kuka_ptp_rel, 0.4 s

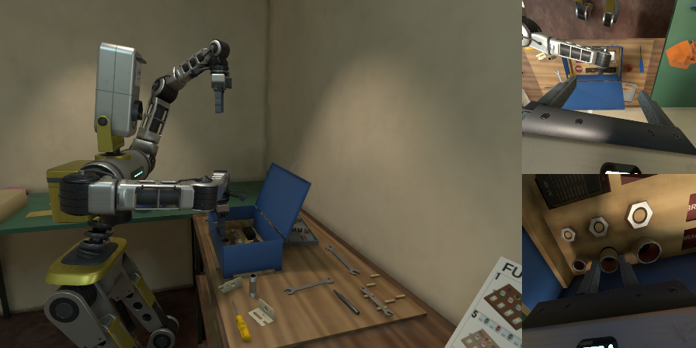R joints 84 -14 -93 73 -96 87 74, 365 158 72, 1 0 -100, 23 -97 0, 33. L joints 165 18 -137 64 -26 115 -150, 360 182 536, 0 0 -100, 0 100 0, 110. Torso joints 398. Base. Camera 445 -959 549, 6 97 -22, 100 -6 2

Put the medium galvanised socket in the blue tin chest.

R: PTP_REL {A1 -1.41, A2 -0.35, A3 -1.30, A4 -0.78, A5 -0.97, A6 -1.33, A7 -0.20}
R: GRIP(0.0)
